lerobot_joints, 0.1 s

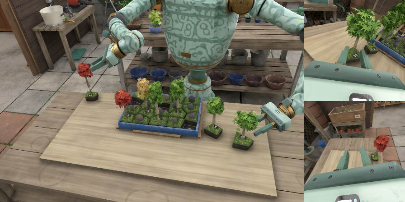R joints 80 13 -79 76 78 -152 -20, 615 -192 286, 52 -72 -47, -80 -60 3, 34. L joints 14 76 -47 77 -3 46 -135, 458 468 99, 76 -56 -33, -58 -81 6, 34. Torso joints 436. Base. Camera 1193 585 794, -61 -50 -62, -58 81 -9
{"right_j1.pos": 79.9, "right_j2.pos": 12.8, "right_j3.pos": -79.3, "right_j4.pos": 76.0, "right_j5.pos": 78.0, "right_j6.pos": -152.3, "right_j7.pos": -19.7, "right_grip.pos": 31, "left_j1.pos": 13.9, "left_j2.pos": 76.5, "left_j3.pos": -47.1, "left_j4.pos": 76.7, "left_j5.pos": -3.0, "left_j6.pos": 46.4, "left_j7.pos": -134.8, "left_grip.pos": 31, "t1.pos": 435.5, "forward.pos": 0.0, "left.pos": 0.0, "turn_left.pos": 0.0}

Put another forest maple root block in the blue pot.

{"right_j1.pos": 75.6, "right_j2.pos": 9.1, "right_j3.pos": -80.5, "right_j4.pos": 63.8, "right_j5.pos": 75.7, "right_j6.pos": -150.8, "right_j7.pos": -14.2, "right_grip.pos": 31, "left_j1.pos": 13.9, "left_j2.pos": 76.5, "left_j3.pos": -47.1, "left_j4.pos": 76.7, "left_j5.pos": -3.0, "left_j6.pos": 46.5, "left_j7.pos": -134.9, "left_grip.pos": 31, "t1.pos": 435.6, "forward.pos": 0.0, "left.pos": 0.0, "turn_left.pos": 0.0}
